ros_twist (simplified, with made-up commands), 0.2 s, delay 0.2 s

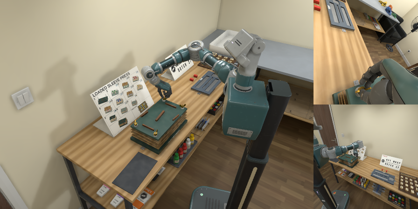R 469 -301 150, 0 0 -100, -91 -42 0, 7, tips 14 37 123, 23 59 125, 6 59 126, -10 41 64, -21 40 58. Base. Camera 190 928 1062, 20 -76 -61, -97 -26 0

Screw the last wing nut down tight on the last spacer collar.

twist: {linear: {x: -0.003, y: 0.001, z: 0.000}, angular: {x: 0.00, y: -0.02, z: -1.00}}
gripper: {position: 0.010}
thumb: {thumb_x: 0.000, thumb_y: 0.000, thumb_z: 0.000}
index: {index_x: 0.000, index_y: 0.000, index_z: 0.000}
middle: {middle_x: 0.000, middle_y: 0.000, middle_z: 0.000}
ring: {ring_x: 0.000, ring_y: 0.000, ring_z: 0.000}
little: {little_x: 0.000, little_y: 0.000, little_z: 0.000}
cmd_vel: {linear: {x: 0.000, y: 0.000}, angular: {z: 0.00}}
